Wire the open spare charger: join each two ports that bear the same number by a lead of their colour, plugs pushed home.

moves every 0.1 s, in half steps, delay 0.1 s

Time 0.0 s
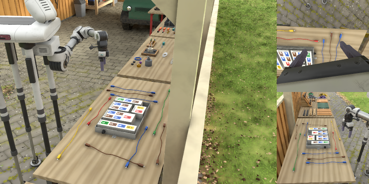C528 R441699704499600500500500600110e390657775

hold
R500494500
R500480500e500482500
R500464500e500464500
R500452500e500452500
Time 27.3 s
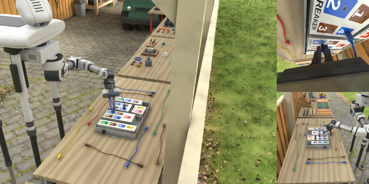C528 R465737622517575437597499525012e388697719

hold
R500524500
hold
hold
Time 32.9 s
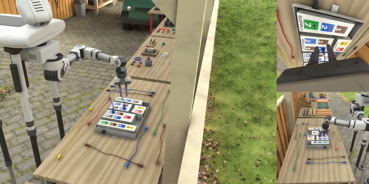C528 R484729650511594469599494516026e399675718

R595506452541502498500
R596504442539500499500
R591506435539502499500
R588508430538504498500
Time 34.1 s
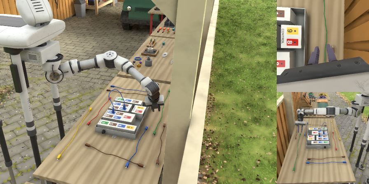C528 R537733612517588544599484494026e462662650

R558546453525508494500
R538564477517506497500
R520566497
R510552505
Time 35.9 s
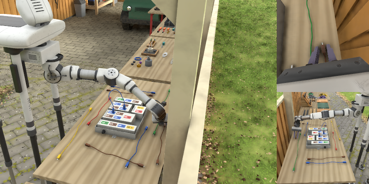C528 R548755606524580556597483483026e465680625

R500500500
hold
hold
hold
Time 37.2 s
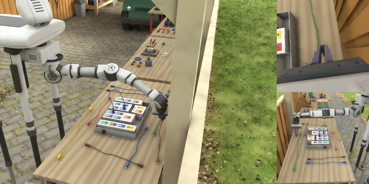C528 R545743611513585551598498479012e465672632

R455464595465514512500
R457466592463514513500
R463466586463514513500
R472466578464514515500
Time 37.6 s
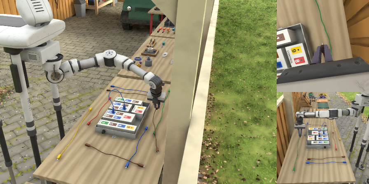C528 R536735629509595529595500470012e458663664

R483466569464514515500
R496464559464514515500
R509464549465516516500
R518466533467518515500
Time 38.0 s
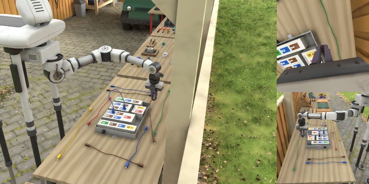C528 R532728643501600503592500460012e450664679

R519470516468518517500
R503478501471518518500
R482484490471520518500
R460494477472522519500
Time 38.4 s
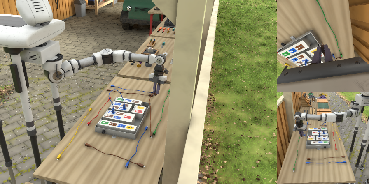C528 R535721648488598481586501449012e453667675

R442500467473522521500
R427506458473522521500
R415512453474524523500
R406514450477524523500
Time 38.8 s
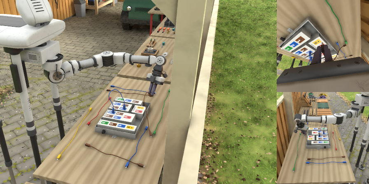C528 R524721642472590466577500437012e453672677

R398518445477524523500
R395518442479524522500e479524534
R392520442480524524500e479524527
R393520443482524525500e485516521
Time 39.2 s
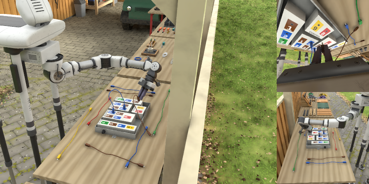C528 R505724631453578459566500424012e448679685

R396522444483522527500e488514514
R408532453487520524500
R425534461488516519500
R453542477493510511500
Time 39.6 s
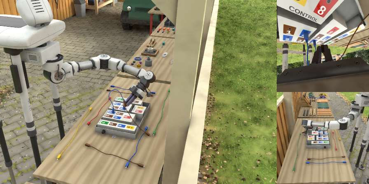C528 R485728620434564459553500415012e445682688

R482538490
R497524499
R500510500
R500500500500500500500
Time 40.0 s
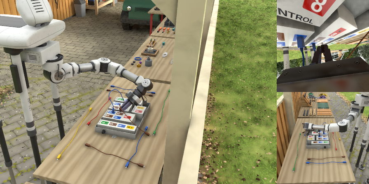C528 R478735617429559460549500413012e445688688

hold
hold
R501502502
R505512504
R509522506499500503500
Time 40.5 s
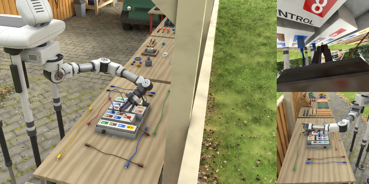C528 R479736617429559460549500413012e445688688

R508524505
R504520502
R500518500
R500518500
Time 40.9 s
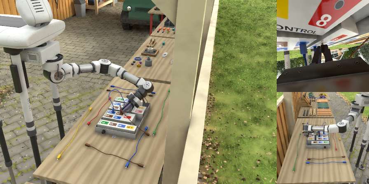C528 R480739618428557460549500413012e446690686

R500518500
R500520500
R500520500
R500522500
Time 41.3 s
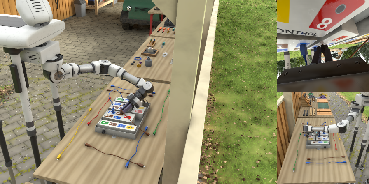C528 R480739618428556460549500413012e446691686

hold
R499520498
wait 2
R500502500502500499500
R500502500502500496514
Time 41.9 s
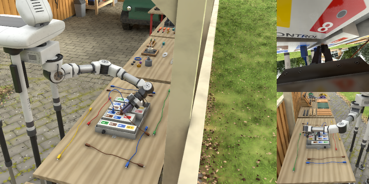C528 R480740618428556460549500413012e446691686

hold
hold
hold
R499500498
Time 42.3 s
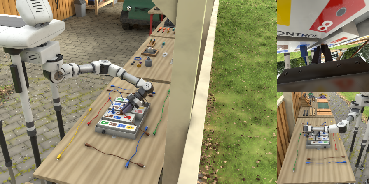C528 R480741618429558460549500413019e446691686

hold
R501498502
R511490507
R525480510
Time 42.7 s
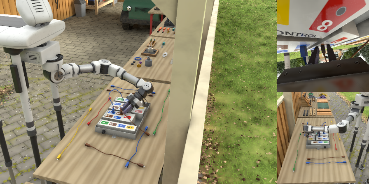C528 R480740618429558460549500413026e446691687

R542470512503504493500
R554466507508508486500e532440464
R549476491512512477500e532432464
R537490473515516470500e524446467
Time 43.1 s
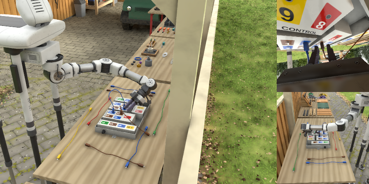C528 R487735620430562463547500412026e449685682

R529502463515518467500e519468470
R530498461514518466500e516464472
R529504463513516464500e512464477
R531500462511516465500
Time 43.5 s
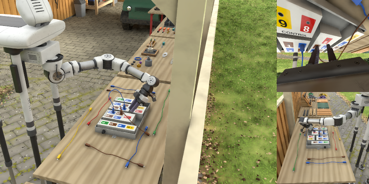C528 R494734614442578478536500407026e454676676

R531500462511518465500
R532500460510518463500
R532500460509518464500
R533498461506516464500
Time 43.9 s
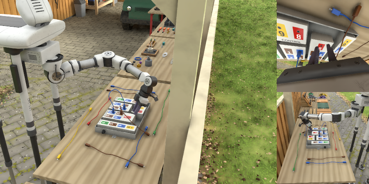C528 R500735607461592491524500403026e456669670

R533498461506518464500e503486486
R532496460506518464500e503488486
R532496457504518465500e504486484
R533494459503516463500e502482487
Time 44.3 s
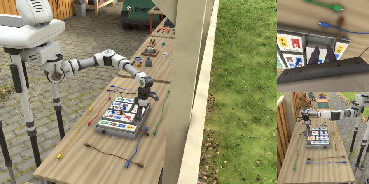C528 R507734599485599499512500401026e457665667

R533494459500516462500
R532494457500518462500
R534494456499518463500
R534494456499518463500
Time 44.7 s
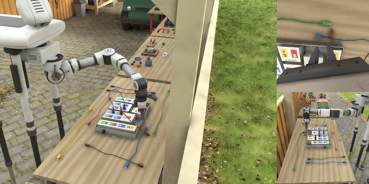C528 R514733590510599500500500400026e458662664

R534500456497518464500
R531512458497516464500
R525538468498512473500
R519562481497508483500
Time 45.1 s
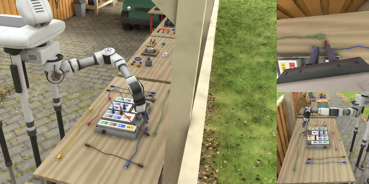C528 R520733582535594496488500401026e458660661

R512564493
R508548498
R502524499
R500510500
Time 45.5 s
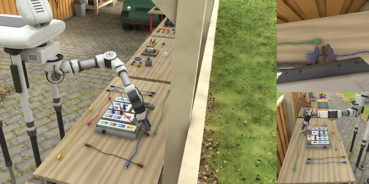C528 R523744579541591493485500401026e460667660

hold
hold
hold
R500502500500504500500
R500504500501508497500
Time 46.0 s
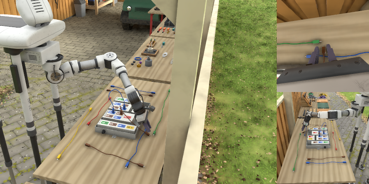C528 R523746579541591493485500401026e460667660

R500508500501516497500
R500514500500520496500
R497522502500520496500
R493530504500516496500
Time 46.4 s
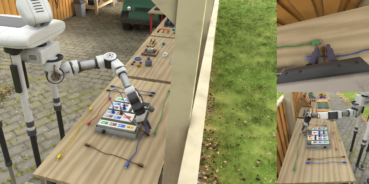C528 R523747579542590490475500403026e460668661

R490530503499510498500
R492526502
R496516500
hold
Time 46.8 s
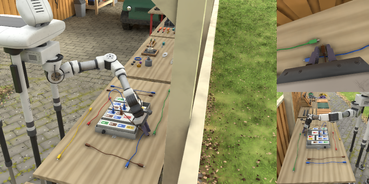C528 R521753579543589486468500405026e459671664

hold
R501500502500500500474
hold
hold
hold
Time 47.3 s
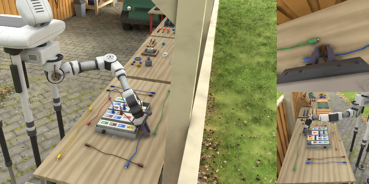C528 R521754579543589486468500405026e459672664

hold
hold
R500496500
R500484500
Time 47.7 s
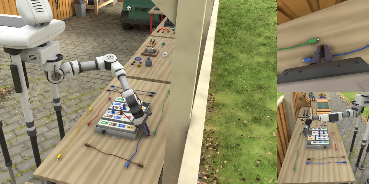C528 R521754580543589486468500405012e459672664

R498466504501498502500
R492444521501494506500
R482430544502488511500
R473434571504480518500
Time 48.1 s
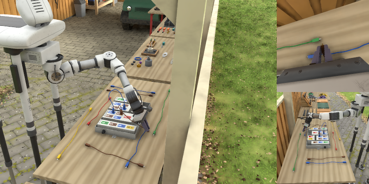C528 R521746582541590487471500404012e458668665

R465450592507474524500
R459462602505472527500
R459468605505470527500
R459468605503470528500
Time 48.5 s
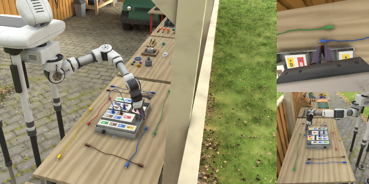C528 R513736600528596496488500401012e452659675

R457470603502470529500
R458472600499470529500
R457474599499470529500
R457474594496470528500
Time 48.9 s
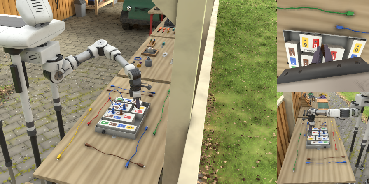C528 R505729620509600500508500400012e443655686

R456476593496470528500
R456478590494470529500
R456480585493472527500
R456484578491472527500
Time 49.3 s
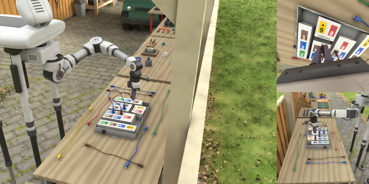C528 R496725639490599497529500404012e434653695

R454488568491472527500
R453494550489472528500
R450500530486474527500
R450506507486474527500
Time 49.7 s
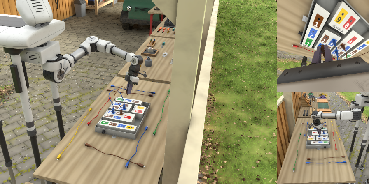C528 R487722651473595486547500412012e426654702

R450512484483474527500
R450520456482476525500
R449528440481476526500
R454538437481480523500
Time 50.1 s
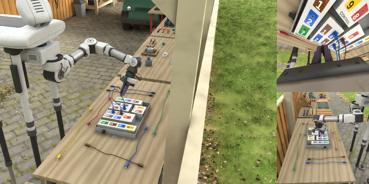C528 R476725646461587469562500421012e422659706

R463548447485482518500
R477548467490488511500
R490538487
R499522498
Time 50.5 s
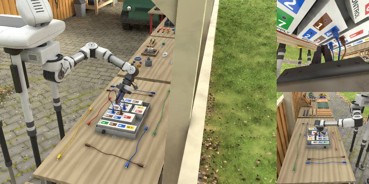C528 R470734637455579457570501428012e422668708

hold
R500502500
hold
hold
hold
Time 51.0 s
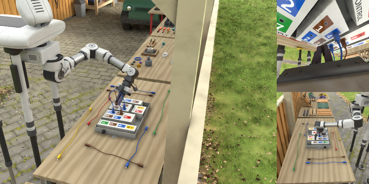C528 R470736637456579457570500428012e422669708

R501506502502500496500
R501516502506500491500
R499522503508500490500
R500520500
R500516500
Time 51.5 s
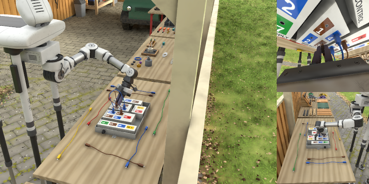C528 R470738637459582460570500428012e421668708

R500516500
R500516500
R500516500
R500516500
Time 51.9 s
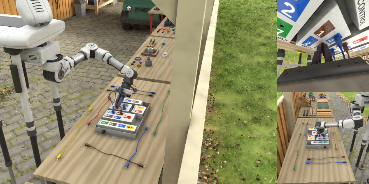C528 R470740637459582460570500428012e421669708

R500518500
R500520500
R500522500
hold
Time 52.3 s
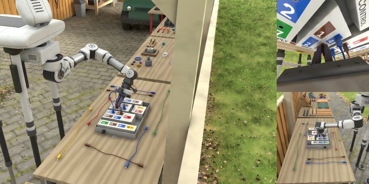C528 R470741637459582459570500428012e422670708

hold
R500502500502500499500
R500502500503500498514
hold
hold
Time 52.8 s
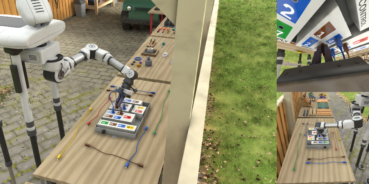C528 R470741637458581460570500428012e422670708

hold
hold
hold
hold
hold
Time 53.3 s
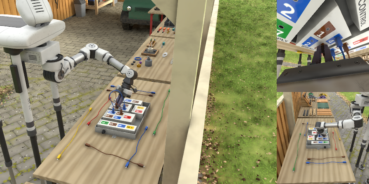C528 R470741637459582460570500428013e422670708

hold
hold
R500496500
R506486506
R513472513501502497500
